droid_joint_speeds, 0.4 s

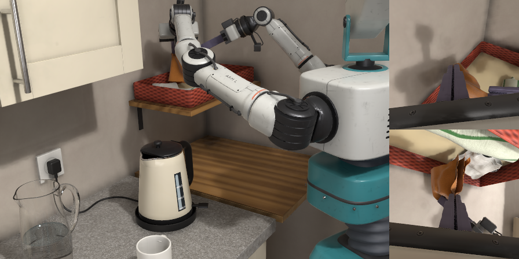R joints 82 -8 -19 56 39 -72 -11, 724 75 421, 65 62 -44, -69 72 0, 2. L joints 105 13 -76 37 -98 55 4, 808 116 421, 79 -31 -54, -36 -93 0, 2. Torso joints 408. Base. Camera -638 871 672, 82 -47 -33, -51 -86 -4

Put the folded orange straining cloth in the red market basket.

[0.01, -0.11, -0.08, -0.09, -0.03, -0.04, 0.04, 0.97, -0.01, 0.16, -0.07, 0.20, -0.04, 0.15, 0.17, 0.96, 0.000, 0.000, 0.000, 0.000]
